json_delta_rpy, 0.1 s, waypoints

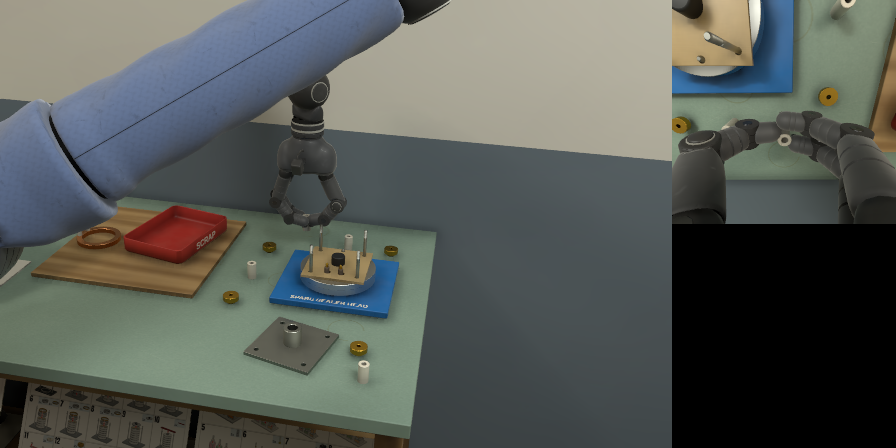R 578 -677 54, -1 0 -100, 42 91 0, 0, tips 0 -15 159, 15 1 157, -15 15 161. Base. Camera -599 -509 620, 89 -17 -43, -17 -98 4

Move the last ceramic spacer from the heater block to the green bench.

{"arm": {"position": {"x": 12.0, "y": 1.5, "z": -38.6}, "rotation": {"roll": 0.2, "pitch": -1.0, "yaw": -3.5}, "thumb": {"thumb_x": 0.0, "thumb_y": 6.2, "thumb_z": -3.6}, "index": {"index_x": 0.0, "index_y": -0.4, "index_z": -0.1}, "middle": {"middle_x": 0.0, "middle_y": -9.7, "middle_z": -4.3}}, "base": {"forward": 0.0, "left": 0.1, "turn_left": 0.0}}
